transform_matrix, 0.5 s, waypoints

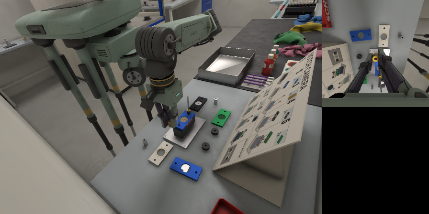R 522 -228 166, 0 1 -100, -99 14 0, 13. Base. Camera 722 -529 532, -46 62 -64, 86 48 -16
matrix: -0.140 -0.990 0.000 0.522 -0.990 0.140 0.012 -0.228 -0.011 0.002 -1.000 0.166; gripper: 0.013
base: 0.000 0.000 0.000

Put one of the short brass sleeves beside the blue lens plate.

matrix: -0.139 -0.990 0.002 0.535 -0.990 0.139 -0.003 -0.310 0.002 -0.002 -1.000 0.061; gripper: 0.009
